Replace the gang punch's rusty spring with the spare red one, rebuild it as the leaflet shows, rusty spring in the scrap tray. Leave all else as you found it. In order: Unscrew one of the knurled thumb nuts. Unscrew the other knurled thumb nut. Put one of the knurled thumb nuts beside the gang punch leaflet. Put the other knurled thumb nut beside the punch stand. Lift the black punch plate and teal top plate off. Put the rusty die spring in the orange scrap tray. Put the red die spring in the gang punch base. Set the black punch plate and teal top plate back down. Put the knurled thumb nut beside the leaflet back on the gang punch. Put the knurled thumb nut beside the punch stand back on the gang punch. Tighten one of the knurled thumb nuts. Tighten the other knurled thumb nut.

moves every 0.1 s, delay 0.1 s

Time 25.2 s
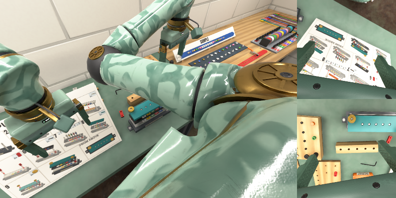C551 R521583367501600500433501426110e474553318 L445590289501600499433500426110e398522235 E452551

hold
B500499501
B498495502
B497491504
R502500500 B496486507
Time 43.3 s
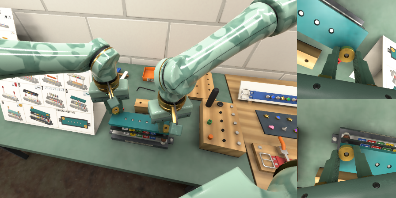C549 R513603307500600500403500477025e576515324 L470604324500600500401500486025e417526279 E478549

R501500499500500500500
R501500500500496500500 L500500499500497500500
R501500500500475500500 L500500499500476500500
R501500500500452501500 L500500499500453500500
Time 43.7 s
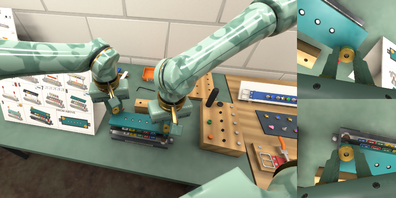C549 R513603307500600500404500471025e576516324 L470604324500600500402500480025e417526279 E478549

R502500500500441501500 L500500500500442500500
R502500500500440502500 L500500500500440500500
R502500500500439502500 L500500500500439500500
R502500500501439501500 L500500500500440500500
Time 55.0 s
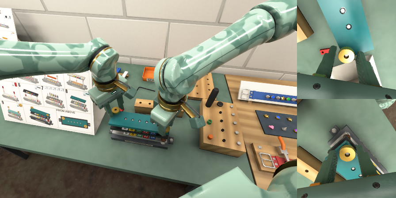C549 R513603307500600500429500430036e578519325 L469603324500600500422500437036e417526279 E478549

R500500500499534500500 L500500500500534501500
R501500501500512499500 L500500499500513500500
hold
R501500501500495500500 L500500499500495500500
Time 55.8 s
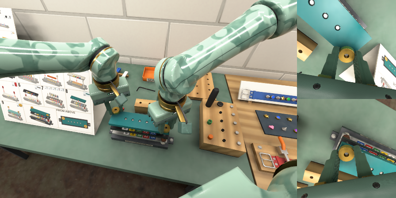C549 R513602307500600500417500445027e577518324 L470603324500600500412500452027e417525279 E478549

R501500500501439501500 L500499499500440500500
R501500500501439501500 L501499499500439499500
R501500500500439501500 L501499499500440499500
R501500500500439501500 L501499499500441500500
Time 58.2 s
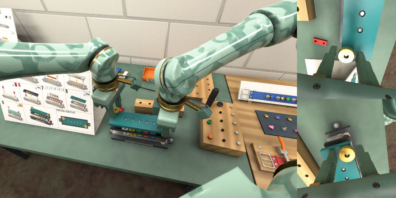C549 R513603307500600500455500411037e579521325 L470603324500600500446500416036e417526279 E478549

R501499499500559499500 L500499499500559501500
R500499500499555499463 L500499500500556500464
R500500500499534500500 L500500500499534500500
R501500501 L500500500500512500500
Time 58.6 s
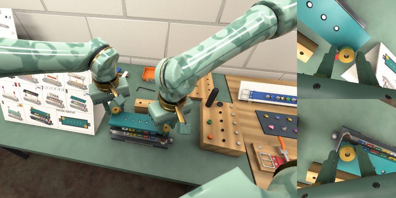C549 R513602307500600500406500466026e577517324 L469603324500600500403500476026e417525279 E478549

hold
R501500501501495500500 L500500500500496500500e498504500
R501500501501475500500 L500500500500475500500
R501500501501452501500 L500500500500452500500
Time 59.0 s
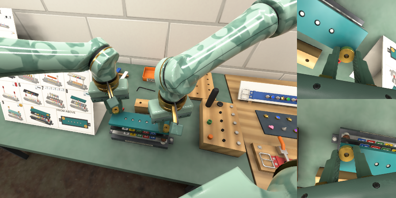C549 R513602307500600500403500475025e577516324 L470603324500600500401500485025e417525279 E478549

R501500501501442501500 L500500500500442500500
R501500501501439501500 L500500500500441500500
R501500500501439501500 L500500500500441500500
R501500500501439501500 L500499500500440500500
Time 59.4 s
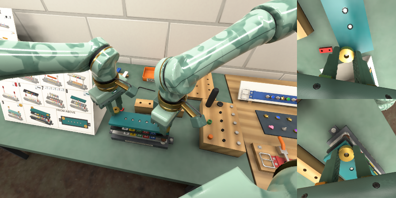C549 R513602307500600500449500414025e579521325 L470603324500600500442500419025e417527279 E478549

R501500500501439501500 L500499500500440500500
R501500500501440501500 L500499500500441500500
R500500500501439501500 L500499500500440500500
R500500500501439501500 L500499499501440500500
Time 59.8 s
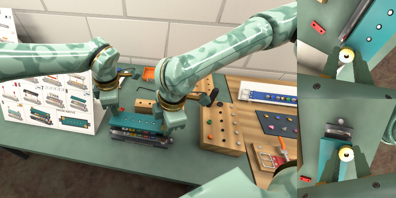C549 R513602307500600500535500406025e580527326 L470603324500600500527500404025e416529279 E478549

R500500500501439501500 L500499499501440500500
R500500500501439501500 L500499499500440499500
R500500500501439502500 L500499499501440499500
R500500499500444502500 L500499499501444500500e497510500
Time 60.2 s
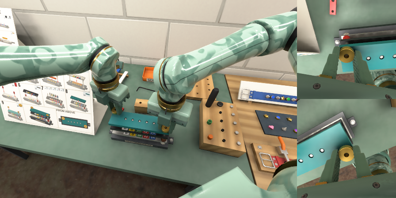C549 R513602307501600500598499481025e581533326 L469603324500600500596500472025e415532279 E478549

R500500499500465501500 L500499499500465500500
R500500499500487501500 L500499499500488500500
hold
hold
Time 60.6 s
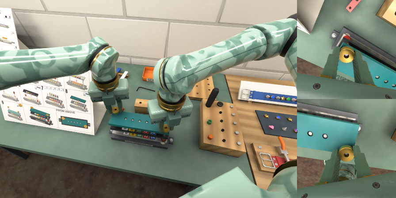C549 R513602307501600500597499524025e581535326 L469603324500600500599500513025e414534279 E478549

R500500499500503501511 L500499499500502500511
R500500499500508501500 L500499499500507500500
R500500500500526500500 L500500499500526500500
R500499500500545500500 L500500500500545500500
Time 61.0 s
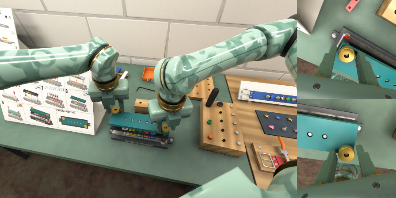C549 R513602307500600500599500514036e582534326 L469603324500600500600500504036e414533279 E478549

R500499500500555500500 L500499500500555500500
R500499499499558499500 L500499500500558500500
R500499500499559499500 L500500499500559501500
R500500500500559499500 L500499500500560501500
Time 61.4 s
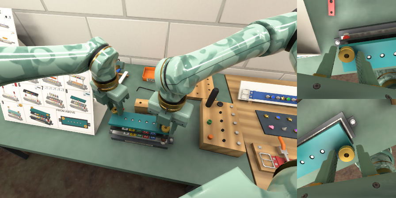C549 R513602307500600500584500445036e581530326 L469603324500600500578500437036e415531279 E478549

R501500500500560499500 L501500499500560500500
R501499500499560499500 L501499499499559500500
R500499499499560500500 L500499499499560500500
R500499499499559499500e495484498 L500500500500560500500
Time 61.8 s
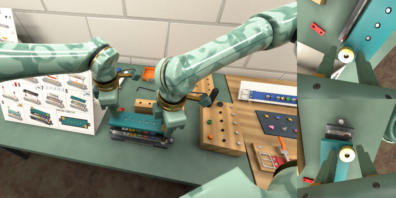C549 R513602307500600500510500400036e580525325 L470603324500600500500500400036e416528279 E478549

R500499500499559499500 L500500500500560500500
R500499500500560499500 L500499500500560500500
R501500500500559499500 L500499500500559500500
R501500500499555499464 L500500499500555500464
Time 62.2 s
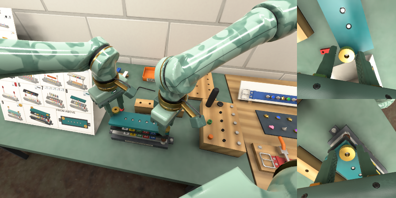C549 R513602307500600500428500430036e578519324 L470603324500600500422500438036e417526279 E478549

R500499500499534500500 L500500499500534500500
R501499501501513500500 L500499500500513500500
L500499500
R501499501500495500500 L500499500500496500500
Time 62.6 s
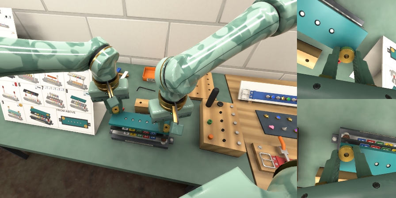C549 R513602307499600500403499477025e577515324 L470603324500600500401500487025e418525279 E478549

R501499500500474500500 L500499500500475500500
R501499500501452501500 L500499500500452500500
R501499500501441501500 L500499500500442500500
R501499500501439501500 L500499500500440500500
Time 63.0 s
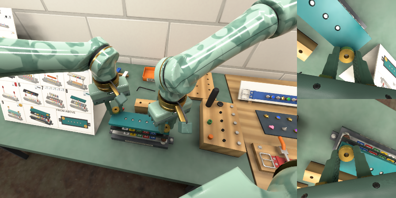C549 R513602307500600500417500445025e577518324 L470603324500600500412500452025e417525279 E478549

R501499500501439501500 L500499500500440500500e497507500
R501499500501438502500 L500499500500440500500
R501499500501439501500 L500499500500441500500
R501499500501439501500 L500499500500440500500
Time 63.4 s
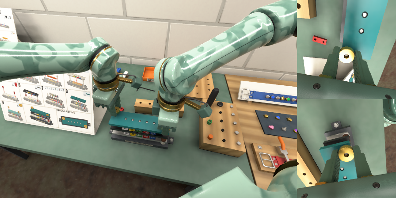C549 R513602307500600500491500400025e579523325 L470603324500600500482500402025e416528279 E478549

R501498500500439501500 L500499499500440500500
R501498500501439501500 L500499499500440500500
R500498500501439501500 L500499499500440500500
R500498500501440501500 L500499499500441500500
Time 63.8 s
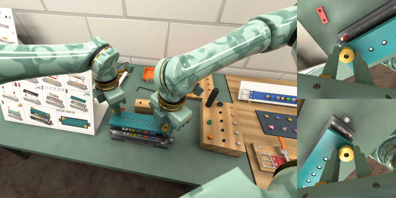C549 R513602307500600500580500440025e581530326 L470603324500600500574500433025e415531279 E478549

R500498500501440502500 L500499499501441500500
R500498500501445502511 L500499499501445500511
R500498500501467501500 L500499499500467500500
R500499500501494501500 L501499499500495500500
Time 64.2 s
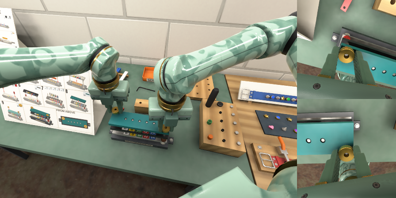C549 R513602307500600500599500512027e582534326 L469603324500600500600500502036e415533279 E478549

R500500500500524501500 L501500500500524500500
R500500500499545500500 L500500500500545500500
R500499500499556499500 L500499500500556500500
R500500499500558499500 L500499499500558500500
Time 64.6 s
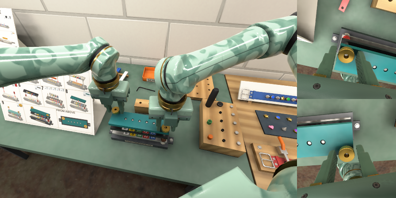C549 R513602307499600500599501486036e582533326 L469603324500600500597500476036e415532279 E478549

R500500499500559499500 L500499499500559500500
R501499499499560499500 L500500499500560500500
R501499500499560499500 L500500500500561500500
R500500500499560499500 L500500500500560500500
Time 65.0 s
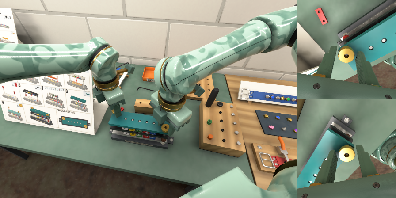C549 R513602307500600500552500415036e581528326 L469603324500600500544500410036e416529279 E478549

R500500500500559499500 L500499500500559500500
R500499500500559499500 L500499499500559500500
R500499499499560499500 L500500499500560500500e500499500
R501499499499560500500 L500500499500560500500
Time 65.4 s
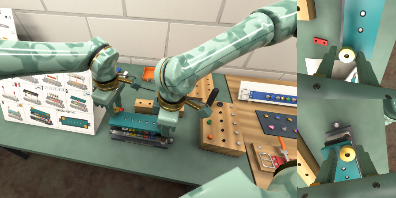C549 R513602307500600501466500406036e579522325 L469603324500600500457500410036e417526279 E478549

R501500500499559499500 L500499500500559501500
R500500500499555499464 L500499500500555501464
R500499499500535500500 L500500500499535500500
R500499499500512500500
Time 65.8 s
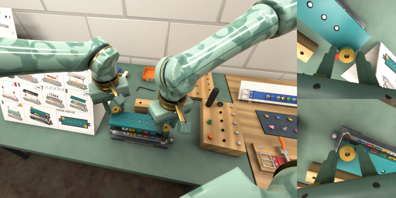C549 R513602307500600500406500467034e577517324 L469603324500600500403500476030e417525279 E478549

L500499500500501500500
R501499500500495500500 L500499500500496500500
R501499500500474500500 L500499500500475500500
R501499500501452501500 L500499500501452500500
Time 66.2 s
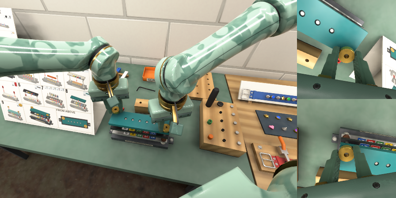C549 R513602307500600500404500471025e577517324 L470603324500600499402500480026e418525279 E478549

R501499500501441501500 L500499500501442500500
R501499500501440501500 L500499500500441500500
R501499500501439501500 L500499500500440500500
R501499500501439501500 L500499500500441500500
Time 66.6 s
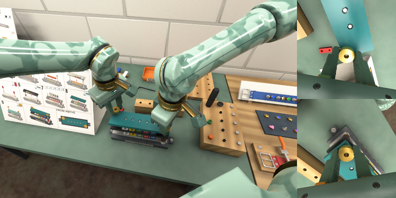C549 R513602307500600500459500409025e579522325 L470603324500600500452500413026e417526279 E478549

R501499500501439501500 L500499499500441500500
R501499500501440501500 L500499499500441500500
R501499500501439501500 L500499499500440500500e497508500
R501499500501439501500 L500499499500441500500
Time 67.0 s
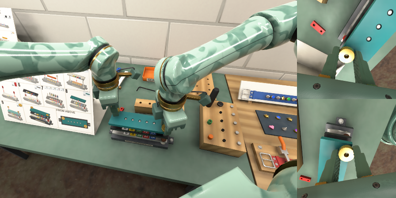C549 R513602307500600500536500407025e580526325 L470603324500600500527500404026e416528279 E478549

R500499500501439501500 L500499499500440500500
R500498500501439501500 L500499499500440500500
R500498500501440502500 L500499499500440500500
R500498500500445502500 L500499499500445500500
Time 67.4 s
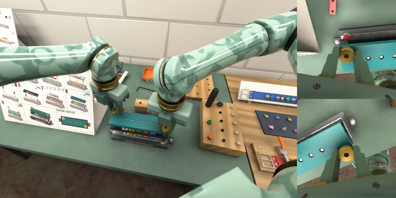C549 R513602307501600500598499481025e581533326 L469603324500600500596500472026e415532279 E478549

R500499500500465501500 L500499499500465500500
R500499500500487501500
L500499499500498500500
hold
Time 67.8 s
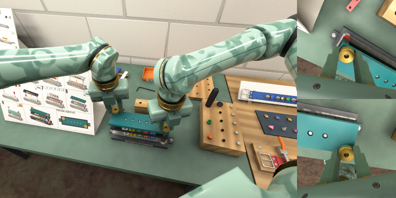C549 R513602307500600500597500524025e582535326 L469603324500600500599500513026e414533279 E478549

hold
R500499500500502501511 L500499499500502500510
R500499500500508501500 L500499499500507500500
R500499500500526500500 L500499499500526500500
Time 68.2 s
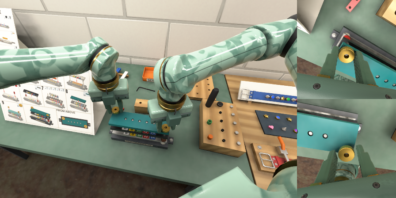C549 R513602307500600500598500519036e582535326 L469603324500600500600500509036e414533279 E478549

R500499499500545500500 L500500500500545500500
R500499500500556500500 L501500500500556500500
R500500500500559499500 L501499500500559500500
R500500499499559499500 L500499500500559500500
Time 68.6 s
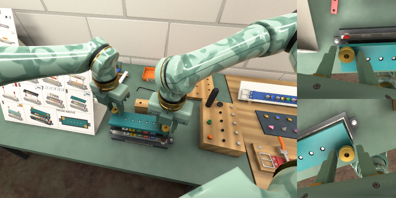C549 R513602307500600500584501445036e581530326 L470603324500600500578500437036e415530279 E478549

R500499499499559499500 L499500499500559500500
R500499500499560499500 L500499499500560500500
R500500500499560499500 L501499500500560500500
R501500500500560499500 L501500500500560500500
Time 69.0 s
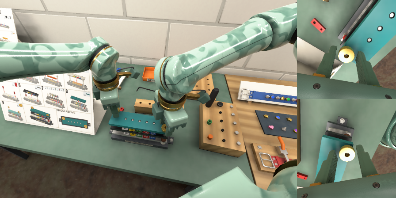C549 R513602307500600500521500402036e580527325 L469603324500600500511500401036e416528279 E478549

R501499500500559499500 L500499499500559500500
R500499499499559500500 L499499499500559500500
R500500499499560500500 L500499500500560500500
R500500500499560499500e492482497 L500500500500560500500
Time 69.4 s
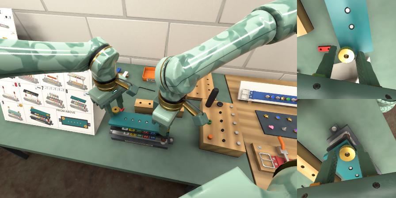C549 R513602307499600500437500423036e579521325 L469603324500600500429500429036e417526279 E478549

R500499500499556499464 L500500500500556500463
R500499499500534499500 L500499499500535500500
R501499500500511500500
hold
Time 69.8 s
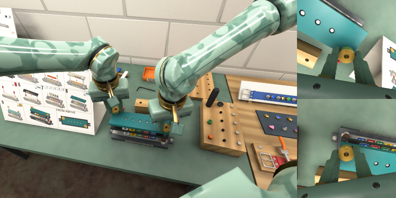C549 R513602307499600500403499477025e577515323 L470603324500600500401500487027e418524279 E478549

R501499500500496500500 L500499500500496500500
R501499500500475500500 L500499500500475500500
R501499500501452501500 L500499500500452500500
R501499499501441501500 L500499500500442500500
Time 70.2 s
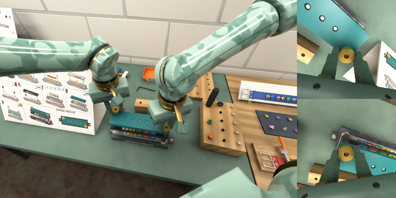C549 R513602307500600500417500445025e578517324 L470603324500600500412500452027e418525279 E478549

R501499499501439501500 L500499499500441500500
R501499500501440501500 L500499499500441500500e497506500
R502499500501439501500 L500499499500440500500
R502499500501439501500 L500499499500439500500
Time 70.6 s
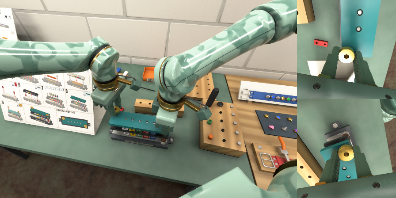C549 R513602307500600500481500402025e579521325 L470603324500600500472500404027e417526279 E478549

R502499500501440501500 L500499499500441500500
R502498500501439501500 L500499499500441500500
R501498501501439501500 L500499499500441500500
R501498501501440501500 L500499499500440500500
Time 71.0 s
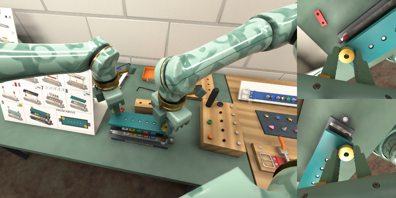C549 R513602306499600500565500424025e581527325 L470603324500600500557500418027e416529279 E478549

R501498501502440501500 L500499499500440500500
R501498501502439501500 L500499499501440500500
R500498501501443502500 L500499499501445500500e497509500
R500498501501464501500 L500499499500466500500
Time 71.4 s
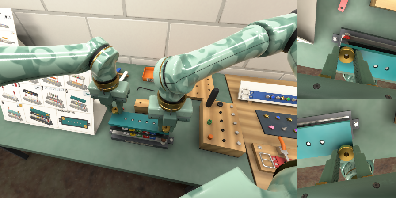C549 R513602306500600499600500502025e581532326 L469603324500600500600500493027e415531279 E478549

R500498501501486501500 L500499499500487500500
hold
hold
R500500499500500500500
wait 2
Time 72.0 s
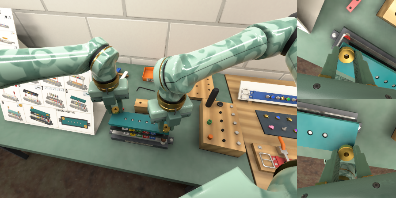C549 R513602306501600499597500523025e581534326 L469603324500600500599500514027e414533279 E478549

hold
R500499500501502501511 L500499499500502500510
R499499501501507501500 L500499499500508500509
R499499501500525500500 L500499499500526500500
R500499500500544500500 L500499500500545500500
R500499500500554500500 L501499500500555500500
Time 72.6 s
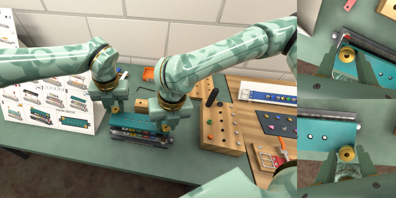C549 R513602307500600500600500496036e582532326 L469603324500600500599500486036e415531279 E478549

R501499500500558499500 L500500500500558500500
R501499500499560499500 L500499500500560500500
R500500499499559499500 L500499499500559500500
R500500500499559499500 L501499499500559500500
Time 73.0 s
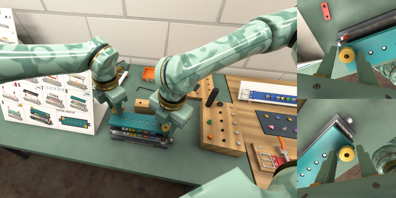C549 R513602307499600500570501428036e581528325 L469603324500600500562500422036e415529279 E478549

R500499500499559499500 L500500500500559501500
R500499500499560499500 L500500500500560501500
R500500500500559499500 L500499500500559500500
R500500500500560499500 L500499500499560500500
